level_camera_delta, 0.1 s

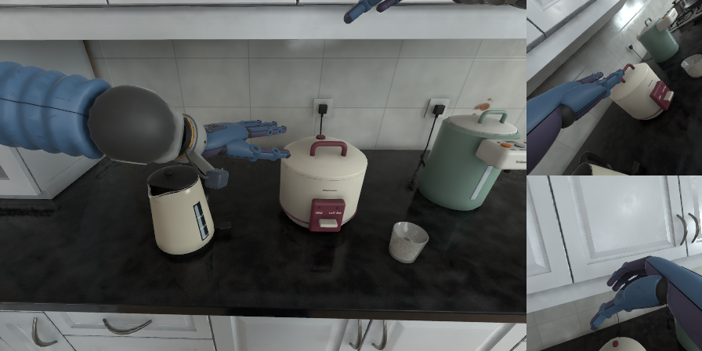R 159 -31 462, -55 37 75, 61 -44 66, 61, tips 15 0 143, 23 76 142, 6 76 142, -10 77 137. L -34 254 398, 22 92 31, -51 38 -77, 55, tips 77 -101 99, 36 -165 106, 6 -177 112, -25 -167 106. Camera 513, 0 52 85, 100 0 0

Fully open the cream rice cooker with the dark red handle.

R502537509496499481491t500507501i500496500m500497500r500496500 L543531480495499504499t500499500i500500500m500501500r500501500
